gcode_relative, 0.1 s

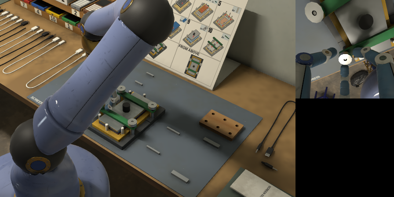R 368 134 67, 0 0 -100, -85 -53 0, 35, tips 0 -26 147, 22 13 146, -22 13 147. Base. Camera -268 -530 865, 60 47 -65, 63 -78 2

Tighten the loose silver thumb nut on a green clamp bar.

G91 G1 X0.0 Y0.0 Z0.0 A0.0 B0.0 C0.0 S32.6
M100 (thumb) 0.0 2.6 0.1
M100 (index) -1.4 -1.4 0.0
M100 (middle) 2.5 -1.2 0.0
